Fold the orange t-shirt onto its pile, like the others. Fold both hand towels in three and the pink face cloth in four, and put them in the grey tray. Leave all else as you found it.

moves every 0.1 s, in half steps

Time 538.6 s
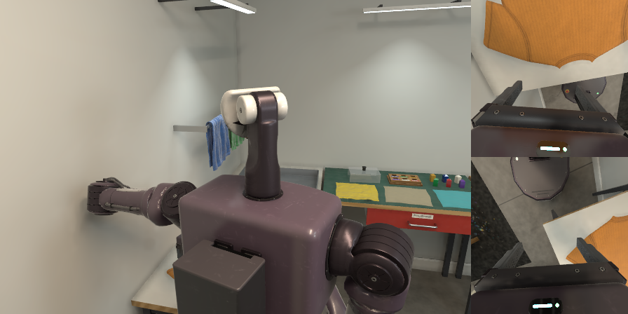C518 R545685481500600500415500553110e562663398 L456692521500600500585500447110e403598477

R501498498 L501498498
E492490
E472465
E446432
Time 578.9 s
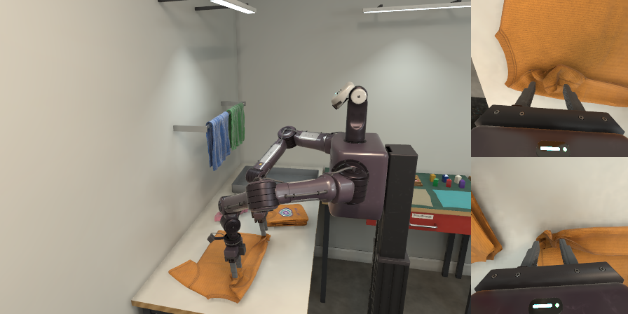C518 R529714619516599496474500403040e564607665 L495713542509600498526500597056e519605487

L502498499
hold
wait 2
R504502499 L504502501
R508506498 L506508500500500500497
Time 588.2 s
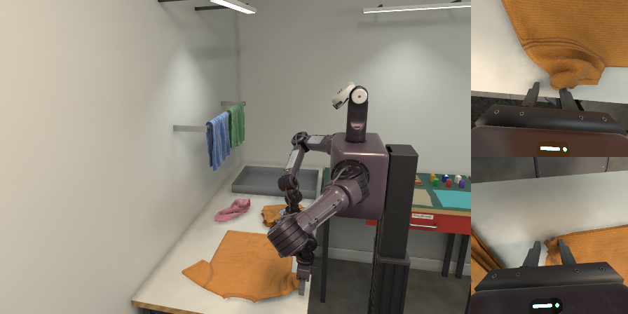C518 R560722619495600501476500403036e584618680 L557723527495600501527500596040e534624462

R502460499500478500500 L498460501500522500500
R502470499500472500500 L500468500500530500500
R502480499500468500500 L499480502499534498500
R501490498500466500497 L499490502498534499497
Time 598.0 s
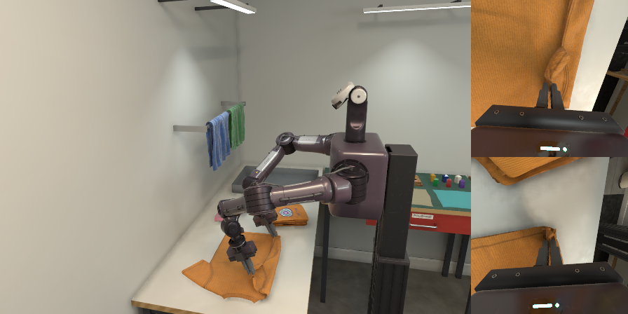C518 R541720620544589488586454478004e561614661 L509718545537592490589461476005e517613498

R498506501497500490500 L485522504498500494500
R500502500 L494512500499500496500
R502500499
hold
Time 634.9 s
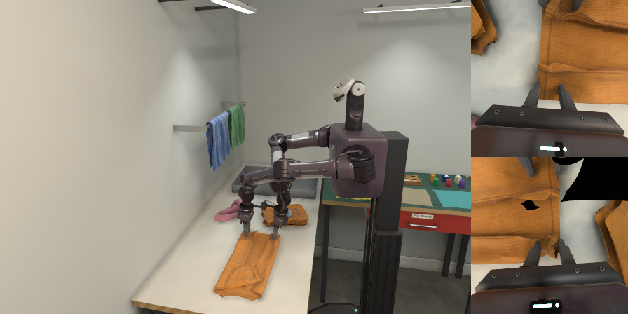C518 R541723624480598506525500597035e554621685 L507724633500600499474499403035e548620580

hold
R502502498500500500495 L502502498500500500494
L502502496
R500502496500500500490 L501500492500500500490
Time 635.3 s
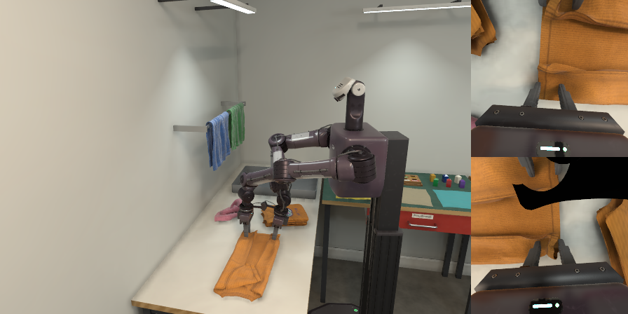C518 R541724624480598505525500597035e554621685 L507724633500600499474499403036e548621580

R500504494 L501502492502500500490
R499504492500500500490 L501502490500500500490
L501502490500500500492
R500504496502500500492 L501504492500500500490
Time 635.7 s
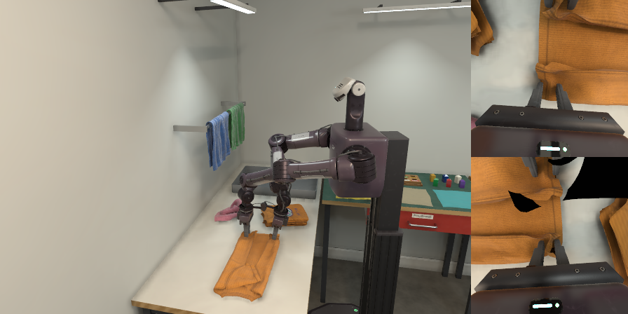C518 R540724623480598505525501597014e554621685 L507724632500600500474500403026e547620579

R500504494 L501504490500500500490
R500502496502500500495 L501504488
R500504494 L499504490500500500492
R500504494 L499504490498500500492
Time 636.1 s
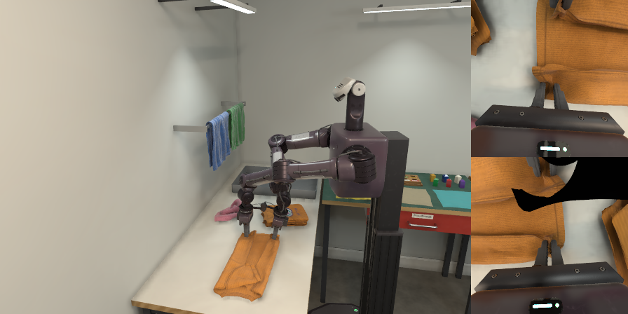C518 R540724622480598506525500597006e553621683 L507724631500600500474500403016e547620578

R500504494 L501502490498500500492
R499504492 L501504490
hold
L501504494500500500495
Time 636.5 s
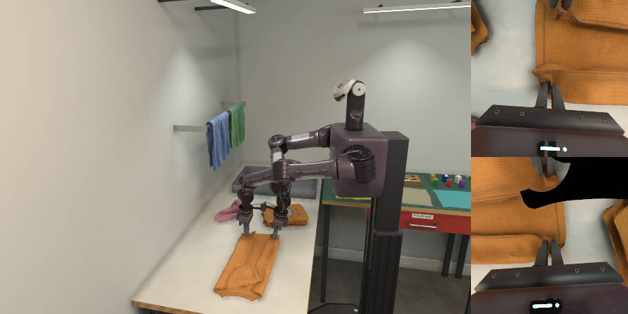C518 R540724621480598506525500597006e553621682 L507724630500600500474500403004e547620577

L501504494
hold
hold
R502502498
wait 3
R499492492 L501494488502500500500
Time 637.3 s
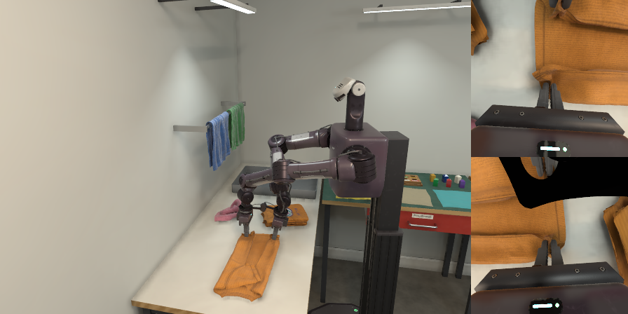C518 R540723621480598506525500597006e553621682 L507724630500600500474500403004e546620577

R497480482502502500500 L498482480504500500500
R494468472504502500495 L496468472506498500500
R493456466506500498500e484470457 L493454466506498500500
R495452464508500495500e479444446 L495450464506500500500
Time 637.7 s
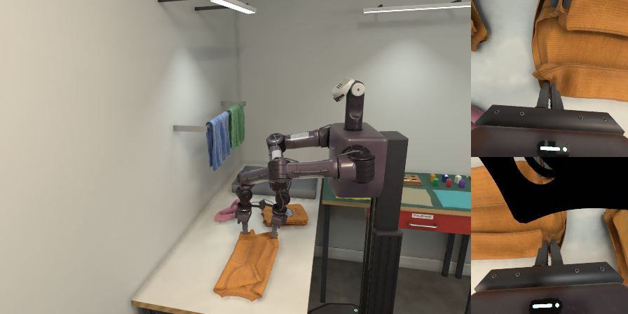C518 R538716615481598509526496597005e551618676 L505717624501600504475504403004e542615567

R495452466508500495500e483436439 L495450464508500497500
R493454466506500496500e489434441 L493452464508500497500
R493456466506500496500e495438442 L493454466506500498500
R494464472504500496500e500448452 L496464472504500498500
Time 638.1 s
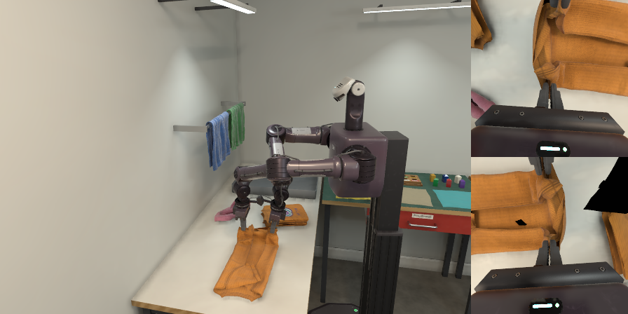C518 R537706607485598513525491596003e548603663 L503707616502600509475509404004e539608554

R497476482e502470472 L498474480504500500500
R499486492502500498500 L501486492
L500494500
hold
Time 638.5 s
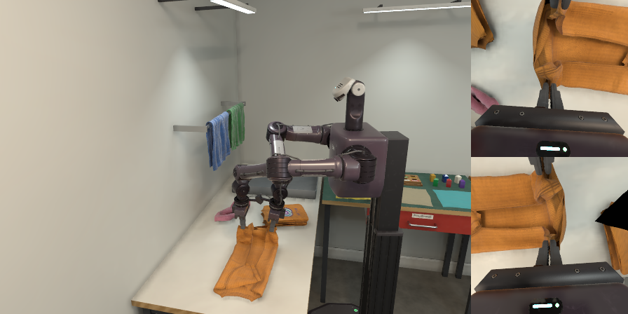C518 R536704606486598515526489596003e548599659 L502704615502599510475511404004e539606550

hold
hold
L504498498
R504500500
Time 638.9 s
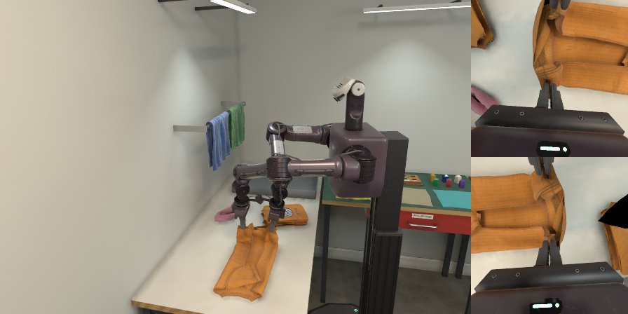C518 R536704606486598515526489596003e548599659 L503704615502599510475510404004e539606550

hold
R502500502
hold
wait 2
B500502500
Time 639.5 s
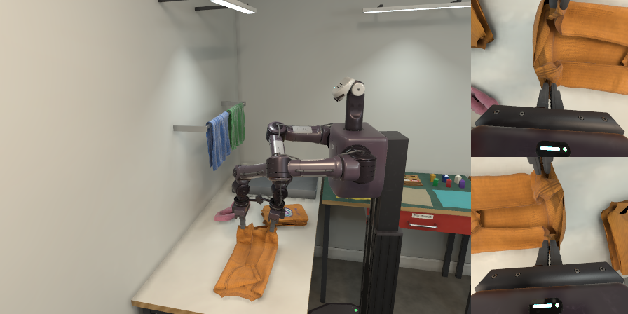C518 R536704606486598515525489596003e548599659 L503704615502599510475510404004e539606550

B502510500
B504521500
B506532500
B508541501
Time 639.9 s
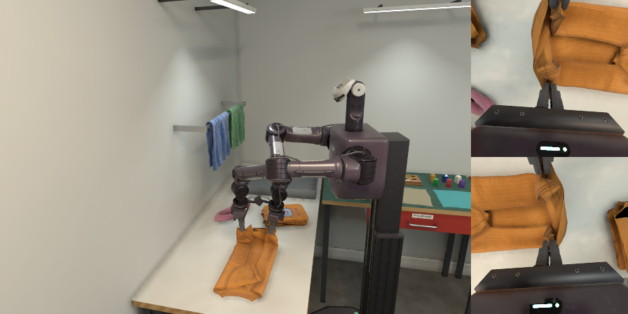C518 R534704599486598514526490596003e546599651 L501704608502600510475510404004e537606542

L501500492 B509548501
B510554501
B510557500
B511558500
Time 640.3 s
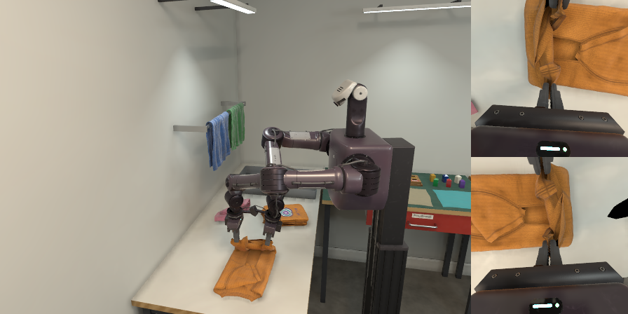C518 R528704575486598514525489596003e540599628 L494704583502599510475510404004e531606519

B511558501
B510555501
B509551500
B508544500
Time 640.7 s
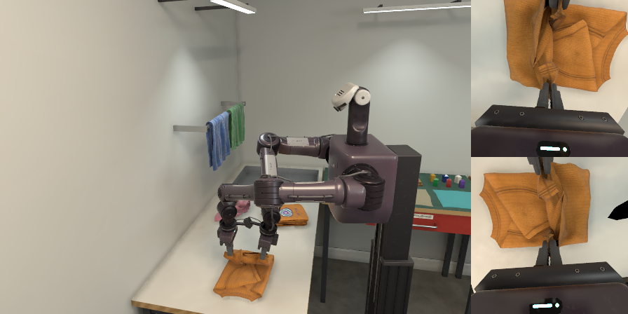C518 R521704550486598515525489596003e533599603 L487704558502599510476511404004e524606494

B507536501
B505526501
B503516500
hold
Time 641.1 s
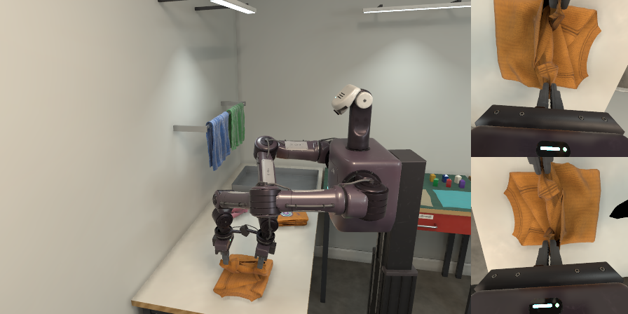C518 R518704537486598515525489596003e530599591 L484704546502599511476511404004e521606482

hold
hold
hold
hold
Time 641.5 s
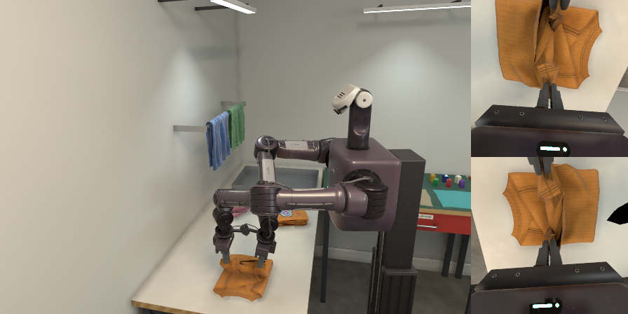C518 R518704539486598514525490596003e530599591 L485704547502599510476510404004e521606482

hold
hold
hold
hold
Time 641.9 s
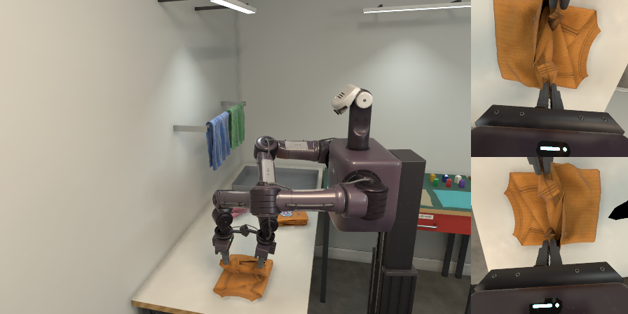C518 R518704538486598515525489596003e530599591 L484704546502599510476511404004e521606482

hold
hold
hold
hold
R500504496 L502504494502500500500
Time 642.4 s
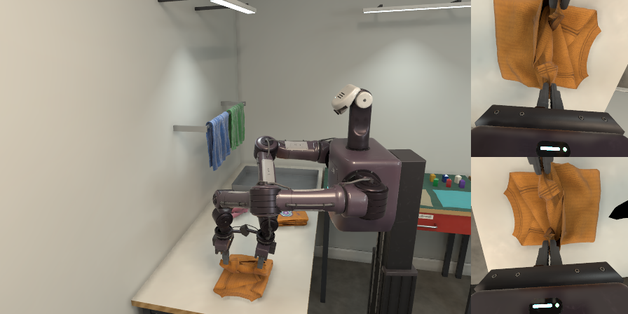C518 R518704538486598514525489596003e530599591 L484704546502599510476511404004e521606482

R499512490 L499510490506500500500
R499520484502500500500 L497518484508500497500
R496524480504500500500 L494522478510502497500
R496524480 L494526476512502497500
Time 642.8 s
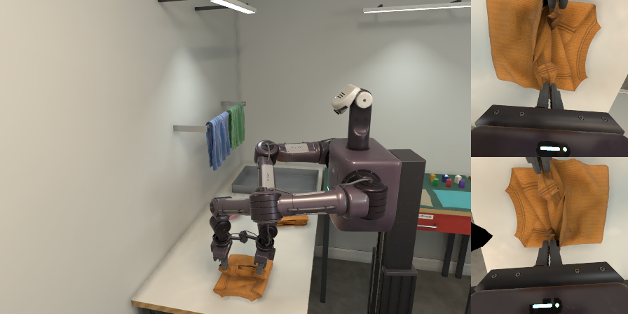C518 R517709534487598516525487596003e530602586 L483709542504599517475517405004e521609477

R498524480502500500500 L496526478514502497500
R499524482504500500500 L494524480512500497500
R499526482 L494524480510500497500
R497524482502500500500 L494522478510500499500
